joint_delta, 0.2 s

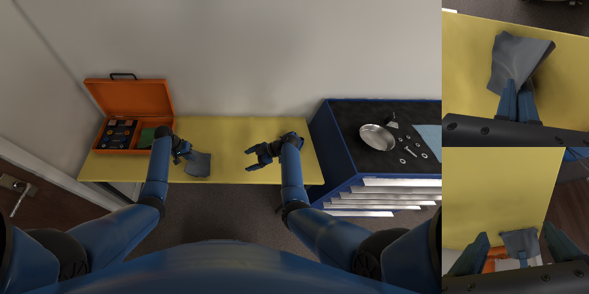R joints 9 17 70 43 -93 -98, 534 -137 83, 2 68 -73, -100 3 0, 86. L joints 2 19 73 23 -92 -2, 551 148 74, 0 -40 -92, 0 92 -40, 7. Torso joints 774. Base. Head 0 57. Camera 100 0 887, 54 0 -84, 0 -100 0

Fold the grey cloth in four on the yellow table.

L534507455544517454501 B500500500
